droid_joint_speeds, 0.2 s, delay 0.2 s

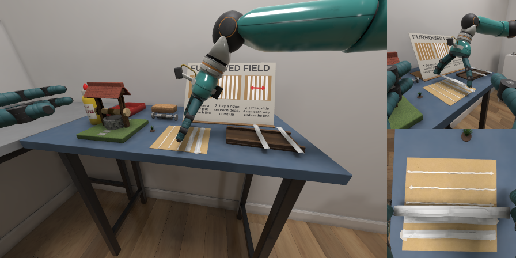R joints 88 47 -63 93 84 -66 74, 544 -18 846, 11 41 -90, 98 -20 3, 126, tips 0 -82 141, 12 78 144, -12 82 142. L joints 82 93 -111 118 -123 -59 -84, 428 207 940, 47 -87 13, -88 -47 -1, 99, tips 0 59 146, 12 -58 147, -12 -57 147. Torso joints 424. Base. Head -5 25. Camera 194 -8 989, 90 -8 -42, -9 -100 0

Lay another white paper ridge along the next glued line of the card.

[-0.01, -0.02, -0.01, -0.02, -0.01, 0.01, -0.01, 0.00, 0.000, 0.000, 0.000, 0.000, 0.000, 0.000, 0.000, 0.000, 0.000, 0.00, 0.00, 0.00, -0.01, 0.00, -0.01, 0.00, 0.21, 0.000, 0.000, 0.000, 0.000, 0.000, 0.000, 0.000, 0.000, 0.000, 0.000, 0.000, 0.000, 0.00, 0.00, 0.00]
